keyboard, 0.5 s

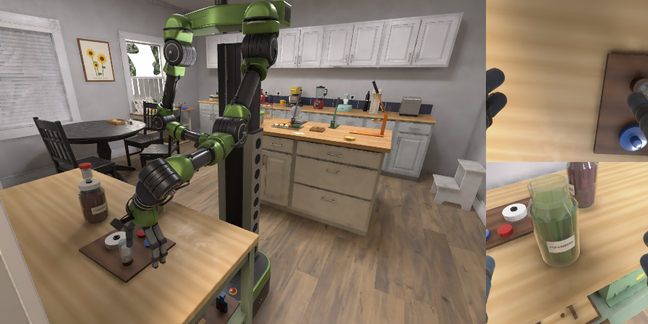R -276 417 1011, -77 36 -53, -56 0 83, 126, tips 0 -75 146, 12 74 147, -12 74 147. L -265 451 514, -7 99 -11, -85 0 53, 108, tips 0 63 146, 12 -62 147, -12 -62 147. Base. Camera 1438, 0 35 94, 100 -1 0

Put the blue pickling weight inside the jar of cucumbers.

R> a10 f17 s8 k1 q1 j2 L> a10 f8 w39 k3 e2 j2 x39 thumb 0 -18 0 index 0 18 0 middle 0 18 0
